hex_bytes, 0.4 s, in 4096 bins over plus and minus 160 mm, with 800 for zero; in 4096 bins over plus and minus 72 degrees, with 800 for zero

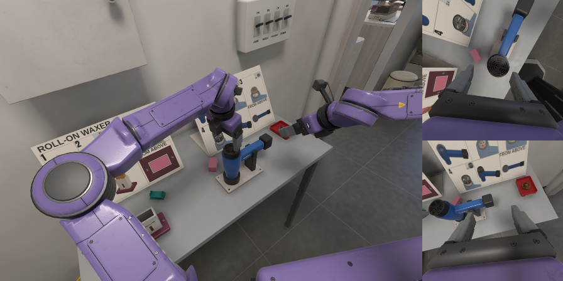R 235 404 487, -33 72 61, 88 0 47, 80. L 16 415 464, 7 98 21, 72 10 -68, 80. Base. Camera 640, -5 67 74, 100 8 0

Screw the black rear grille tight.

80080080080080080024D6D073A7B488D8B868E258800800800
